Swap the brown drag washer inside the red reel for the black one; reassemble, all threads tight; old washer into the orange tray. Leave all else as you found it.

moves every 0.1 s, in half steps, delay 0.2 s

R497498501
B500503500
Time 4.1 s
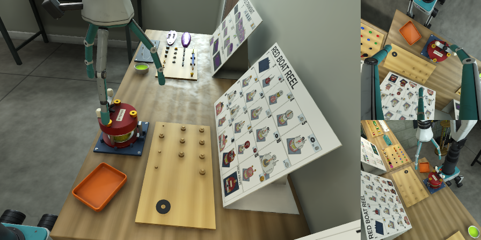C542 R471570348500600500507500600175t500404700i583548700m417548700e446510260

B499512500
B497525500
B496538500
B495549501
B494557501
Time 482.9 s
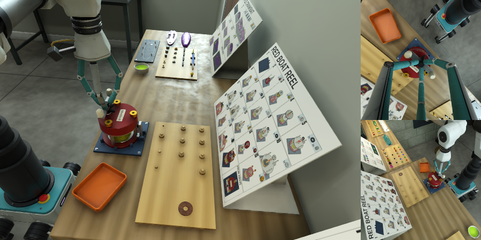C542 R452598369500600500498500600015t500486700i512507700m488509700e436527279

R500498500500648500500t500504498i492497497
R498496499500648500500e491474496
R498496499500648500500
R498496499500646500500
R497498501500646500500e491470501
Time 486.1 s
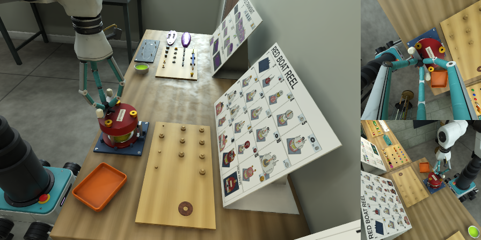C542 R453598369500600500550500414018t500483700i514506699m489510699e432512281

Rt500494499i505504500m494502500
Rt500496499i504503500m494501500
Rt500499500m496500501
hold
R497494503
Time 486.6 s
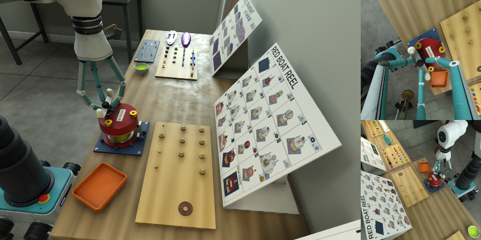C542 R453598369500600500550500414032t500477699i519511699m482512699e432512281

R497488503
R499480504
R499474502
R506456496
R514438486
R541442460
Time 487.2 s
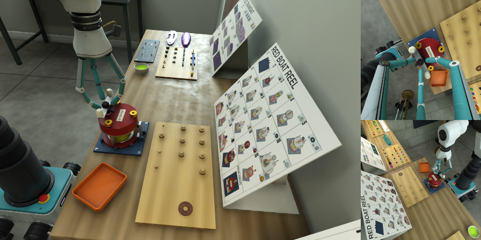C542 R453595369500600500550500414032t500477700i519511699m480512700e431510281

R570464430
R593486407500500500500
R604496396e475528448
R604498396
R604498396
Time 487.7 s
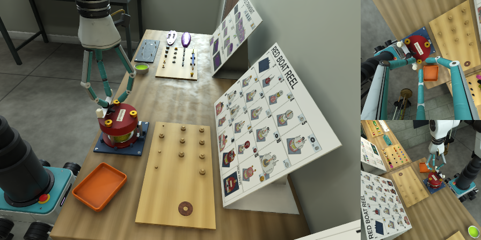C542 R465587357500600500550500414032t500477700i519511699m480512700e426512272

R606498397
R606498397
R606498397e500524489
R604502396e507518498
R601520399
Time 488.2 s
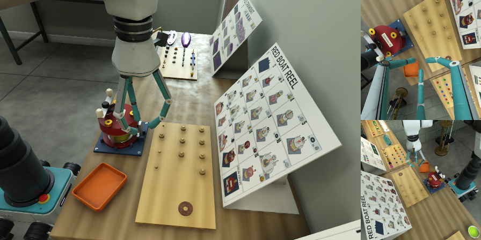C542 R485587337499600501550501414032t500477700i519511699m480512700e424516268

R596540406
R579574423
R561604440
R536624462e515560499
R518632481e511560498
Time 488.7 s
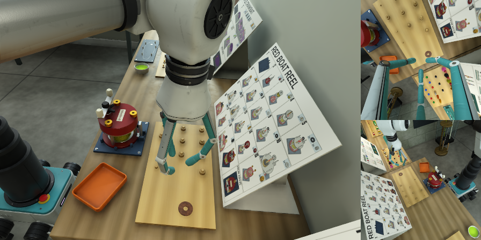C542 R506592316499600501550501414032t500477700i519511699m480512700e427522268

R504612495e511548500
R499586502
R497548503
R497522501
hold
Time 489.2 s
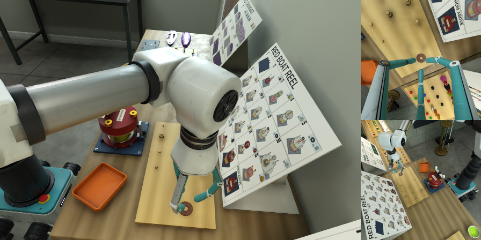C542 R511618311500600500550500414032t500477700i519511699m480512700e430534268

hold
hold
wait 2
R499518502
R499536502
R499542502
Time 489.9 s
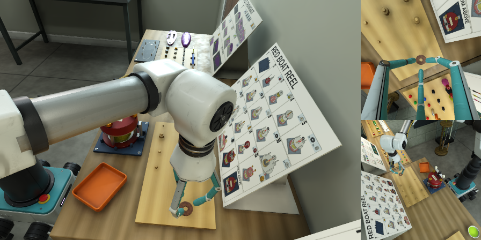C542 R511620311500600500550500414032t500477700i519511699m480512700e430535268

R499530502
R499516502
R497508501
hold
hold
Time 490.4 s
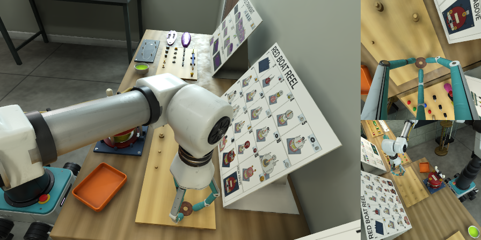C542 R511627311500600500550500414032t500477700i519511699m480511699e430538268

Rt500505500i496498500m504497500
hold
Rt500506500i496498500
Rt500505500i497498501m505497500
Ri497498500
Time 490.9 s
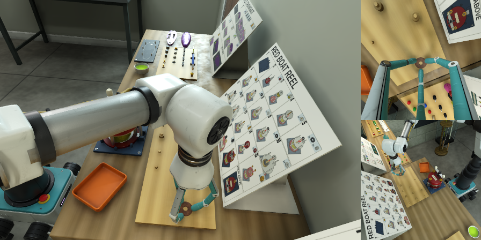C542 R511627311500600500550500414028t500480700i516509699m481511700e430538268

Rt500504499i497498499m503498499
Rt500508497i490494496m510495496
Rt500513495i485491494m515492494
Rt500514495i483490494m517491494
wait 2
R497502501
R497498501
R497496501
R497488501
R497480501
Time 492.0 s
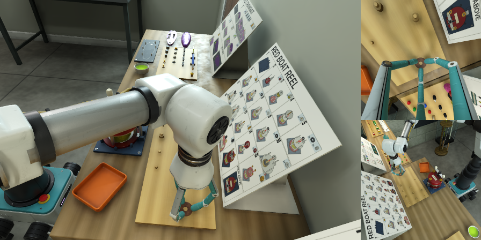C542 R511627311500600500550500414022t500483699i515509699m484509699e430538268

R488462504
R470440510
R438432517e466464466
R403440525e454466452
R373460531e441474441
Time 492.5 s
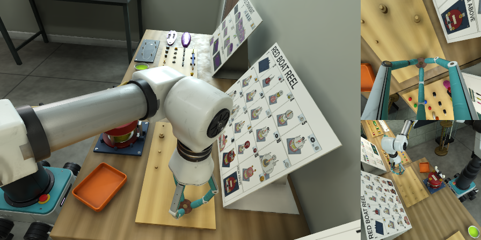C542 R510622311500600500550500414022t500484699i516509700m486510699e429536267

R357478533e437486440
R352490535e437496442
R351498537e442500450
R353504536e443504453
R356512535e449510459
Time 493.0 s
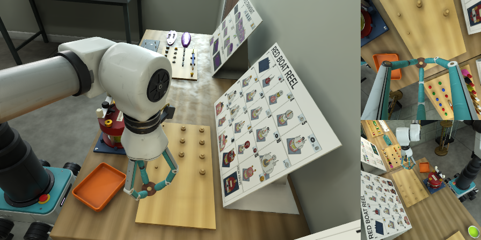C542 R486614317501600500550499414022t500484699i516509700m486511699e417530255

R377522530e459510467
R412528522e473516477
R450526513
R477518509
hold
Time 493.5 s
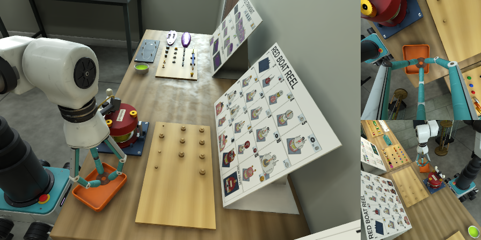C542 R459617323501600500550499414022t500484699i516509700m486511699e408531248

R497500503
hold
hold
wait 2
R501512503
R502526501
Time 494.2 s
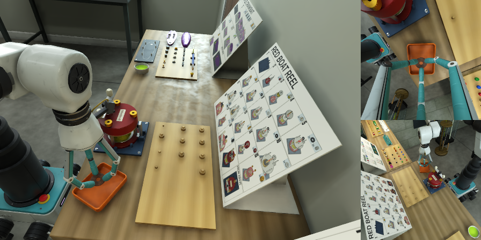C542 R456620324500600500550500414022t500484699i516509700m486511699e407533247

R501538503
R501538503
R499530502
R499520502
R497512501
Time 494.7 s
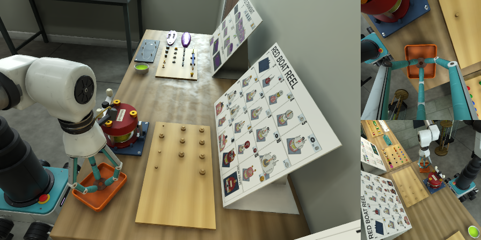C542 R456626324500600500550500414022t500484699i516509700m486511699e409536248

hold
hold
hold
Rt500511497i484491494m513490495
Rt500504499i491496497m506494498
Rt500497500i500501499m498499500
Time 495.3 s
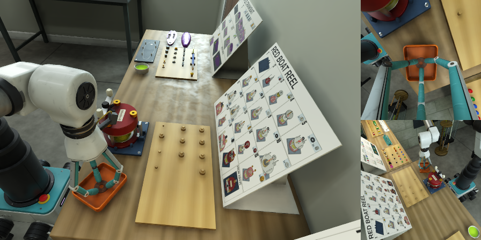C542 R456628324500600500550500414022t500484699i516509700m486511699e409537248

Rt500494501i503502500m495501501
Rt500494500i504503500m495502500
hold
Rt500499500
hold
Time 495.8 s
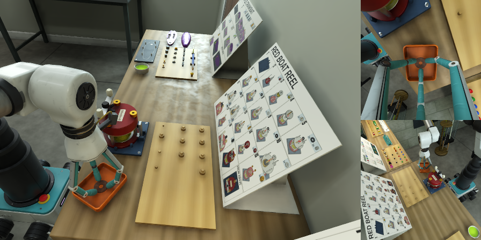C542 R456628324500600500550500414032t500477699i519511699m481511699e409537248

Rt500501500
R499492502
R499484502m501500500
R499472502
R499450504
R497424503e488464498
R497394503e485452499
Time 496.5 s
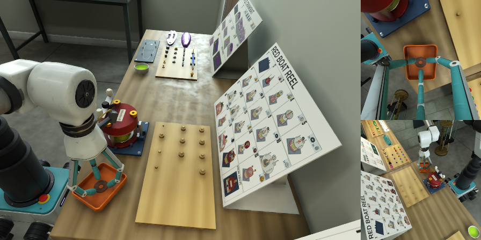C542 R457625324500600500550500414032t500478699i520512699m481511699e408535247

R497372501e482440497
R497358501
R499352502
R499352504
R499356504
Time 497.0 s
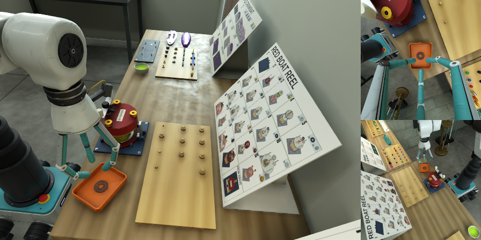C542 R456605323501600500550500414032t500478699i520512699m481511699e406526247

R497376503e489450511
R497404503e492460510
R497438503e493474506
hold
R499486502
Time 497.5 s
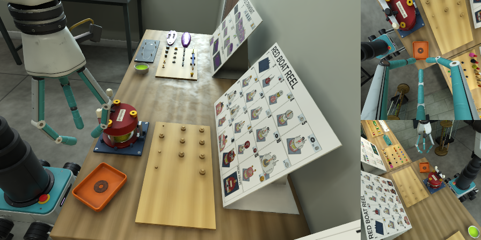C542 R456578324501600500550500414032t500478699i520512699m481511699e403515250

hold
hold
hold
hold
hold
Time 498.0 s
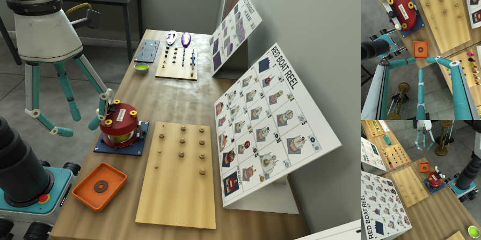C542 R456574324500600500550500414032t500478699i520512699m481511699e403513250

hold
hold
hold
hold
hold
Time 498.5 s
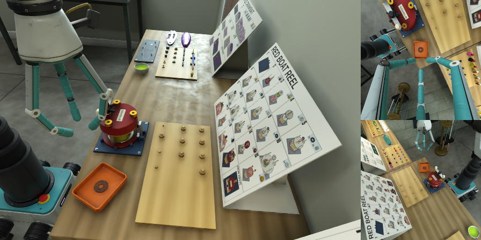C542 R456574324500600500550500414032t500478699i520512699m481511699e403513250

hold
hold
hold
hold
hold
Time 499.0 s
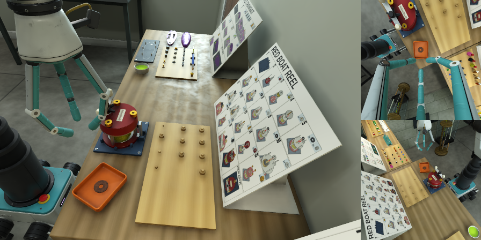C542 R456574324500600500550500414032t500478699i520512699m481511699e403513250

done
